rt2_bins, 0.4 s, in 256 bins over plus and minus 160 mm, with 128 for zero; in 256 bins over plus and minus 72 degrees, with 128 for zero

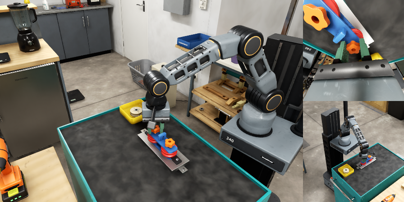R 523 -199 73, 0 0 -100, 75 -66 0, 32. Base. Camera 975 249 598, -59 -61 -54, -72 69 0

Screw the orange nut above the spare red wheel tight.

0 128 128 128 129 128 49 127 128 128 128
